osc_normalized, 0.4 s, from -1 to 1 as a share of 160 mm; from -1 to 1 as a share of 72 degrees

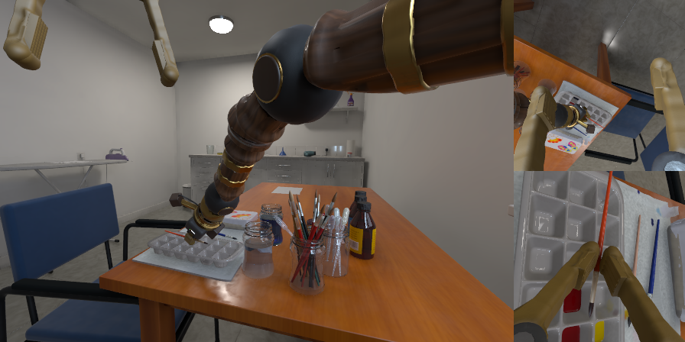R 758 -174 45, 75 13 -65, 46 -81 37, 3. L 430 -25 363, 0 0 -100, 0 100 0, 96. Camera 168 -44 286, 87 -48 -11, -48 -88 1

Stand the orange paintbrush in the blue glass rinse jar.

[-0.092, 0.014, 0.253, -0.015, -0.029, 0.026, 1.00, 0.233, 0.020, -0.157, -0.198, 0.014, 0.063, -0.40]
